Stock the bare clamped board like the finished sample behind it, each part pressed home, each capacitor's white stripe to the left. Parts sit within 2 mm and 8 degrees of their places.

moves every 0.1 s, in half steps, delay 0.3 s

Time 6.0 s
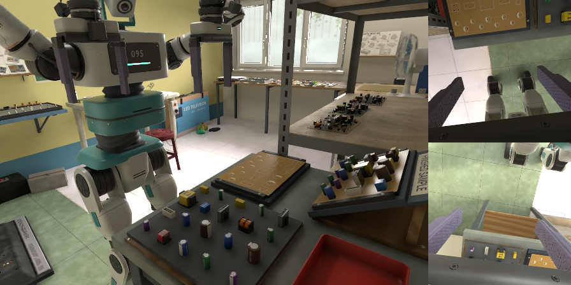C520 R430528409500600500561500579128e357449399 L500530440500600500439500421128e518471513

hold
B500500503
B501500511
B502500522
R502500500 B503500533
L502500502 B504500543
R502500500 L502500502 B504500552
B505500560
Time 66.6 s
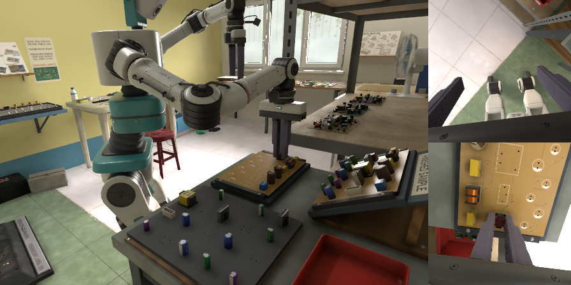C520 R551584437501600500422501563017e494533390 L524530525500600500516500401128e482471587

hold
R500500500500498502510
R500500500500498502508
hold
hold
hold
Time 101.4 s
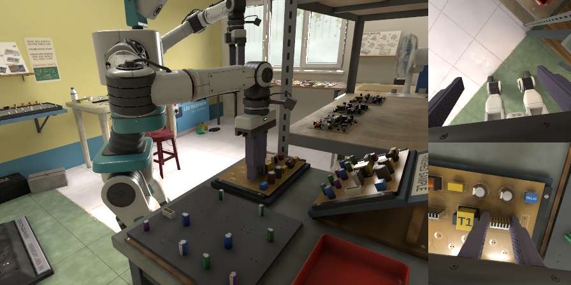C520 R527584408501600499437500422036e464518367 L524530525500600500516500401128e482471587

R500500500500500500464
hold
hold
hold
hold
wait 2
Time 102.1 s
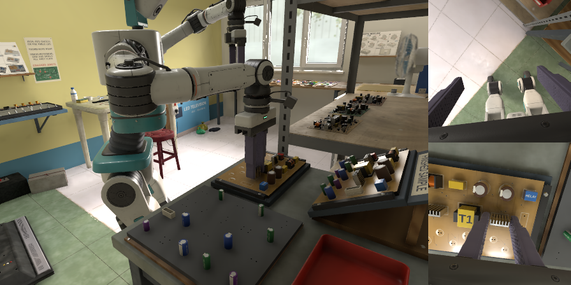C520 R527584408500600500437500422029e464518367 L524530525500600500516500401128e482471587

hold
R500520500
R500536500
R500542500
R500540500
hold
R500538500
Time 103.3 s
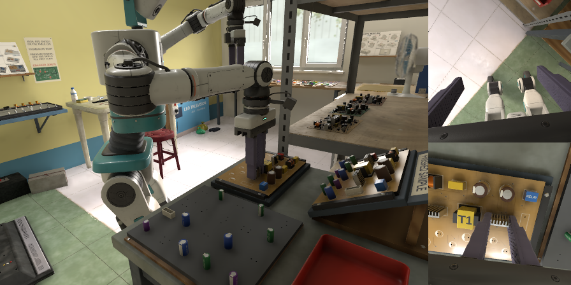C520 R527584408500600500437500422029e464519367 L524530525500600500516500401128e482471587

hold
R500502500
R500500500
hold
hold
R500500500500500500510
R500500500500500500508
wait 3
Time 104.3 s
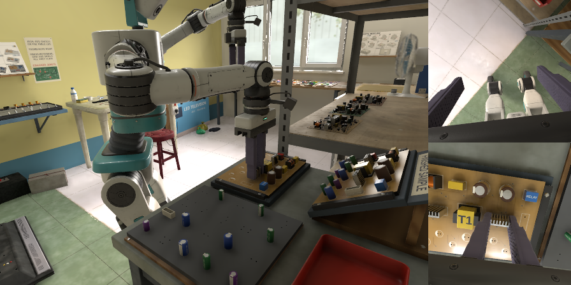C520 R527584408500600500437500422029e464518367 L524530525500600500516500401128e482471587

hold
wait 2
R500478500
R498458500
R495450497
R486456491
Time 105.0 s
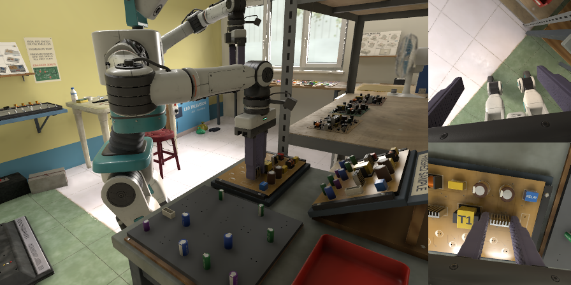C520 R527584408500600500437500422037e464518367 L524530524500600500516500401128e482471587

R461474473
R435492453500500502486
R415498440e399366492
R408498434e393368511
R405498432e390390525
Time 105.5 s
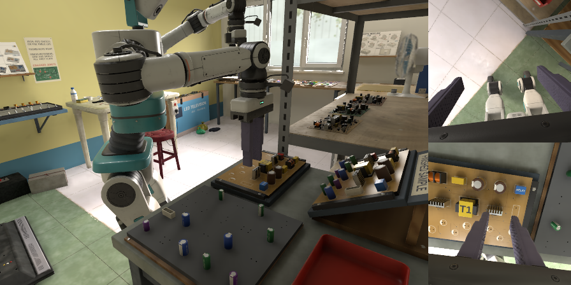C520 R523574405501600500437500422037e459510365 L524530525500600500516500401128e482471587

R403498429e395418532
R403500429
R403500429
R408504434
R417510441
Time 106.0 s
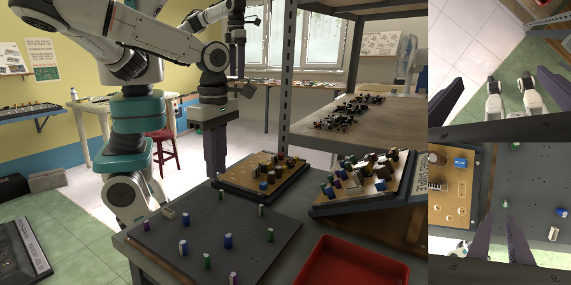C520 R498574387500600500437500422023e430479368 L524530525500600500516500401128e482471587

R442522456
R468530477
R488522491
R497506497
R498500500500500500500
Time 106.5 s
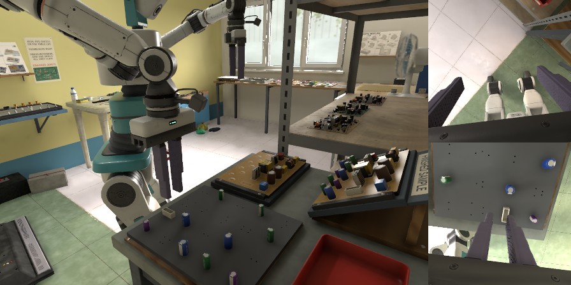C520 R475576371500600500437500422023e411470378 L524530525500600500516500401128e482471587

hold
hold
R502522500500502500500
R504542501
R502540498e516516483
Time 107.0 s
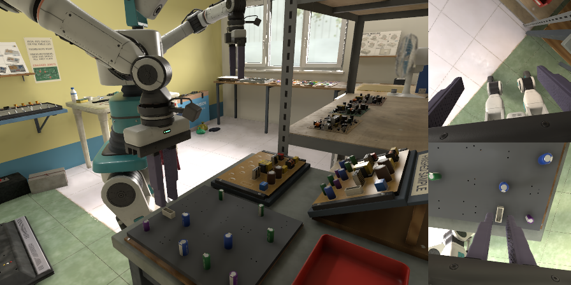C520 R473579369500600500437500422023e411471377 L524530525500600500516500401128e482471587

R500526500e508514490
R500512500
R500504500
hold
R500500500500500500477
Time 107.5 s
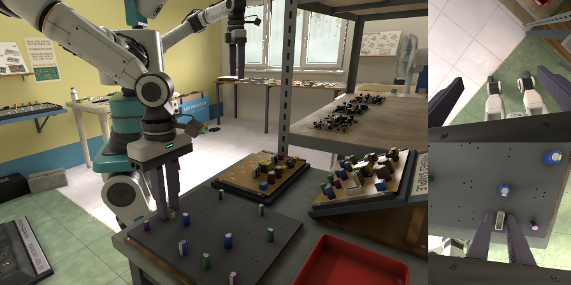C520 R474587369500600500436500423023e414474374 L524530524500600500516500401128e482471587

hold
hold
hold
hold
hold
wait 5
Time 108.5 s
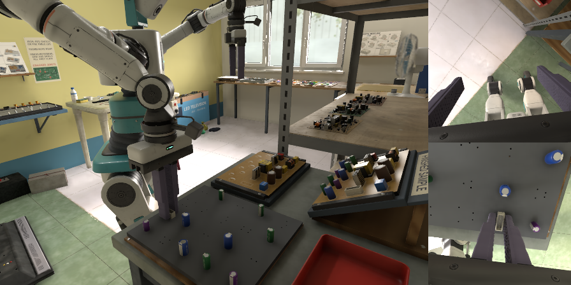C520 R474587369500600500436500423011e414474374 L524530525500600500516500401128e482471587

hold
R500480500
R502456502
R510438508
R525436516
R560458536
R590486557e570524462
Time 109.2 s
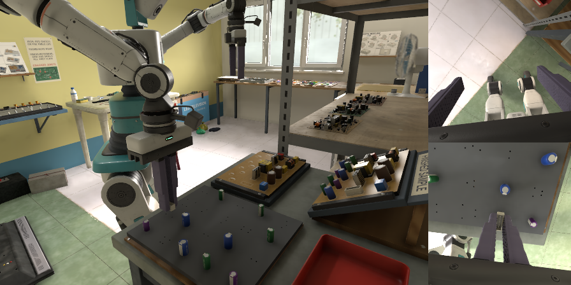C520 R474581370500600500436500423011e412472376 L524530524500600500516500401128e482471587

R610502569e595544450
R617502573e607560452
R617500573e612580457
R611504572
R591518559
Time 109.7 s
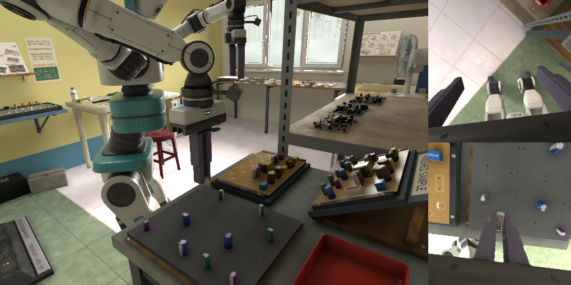C520 R495573383499600500437500423011e425475370 L524530524500600500516500401128e482471587

R567534541500498498500
R536542522
R512542509
R502526502
R500508500
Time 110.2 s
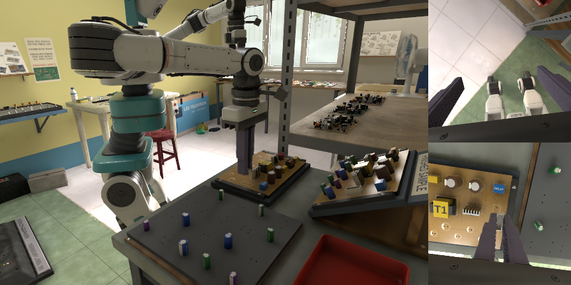C520 R520579399499600500437500422011e454504364 L524530524500600500516500401128e482471587

hold
hold
R498502500
R500504500
R500508500
R500512498
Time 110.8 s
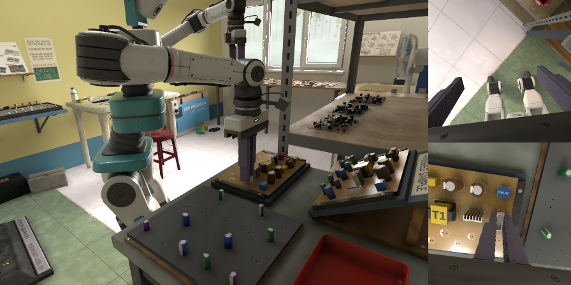C520 R520583399500600500437500422011e455504364 L524530525500600500516500401128e482471587

R500520500
R498530500
R498530500
R498524500
R498512500
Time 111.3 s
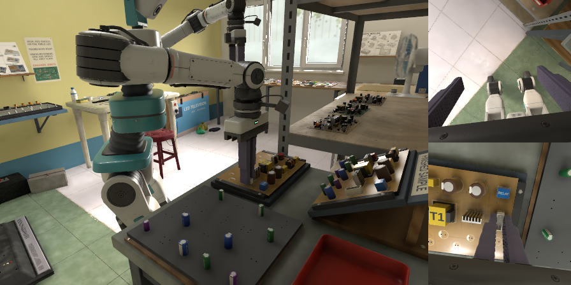C520 R520585399501600500437500422011e455505364 L523530525500600500516500401128e482471587

R500502500
R500498500
hold
hold
hold
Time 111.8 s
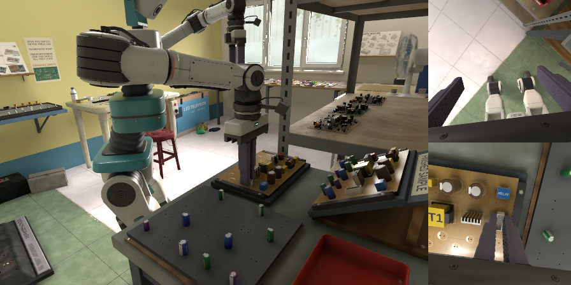C520 R520585399500600500437500422011e455505364 L524530525500600500516500401128e482471587

R500498500500500500510
R500498500500500500508
hold
hold
hold
hold
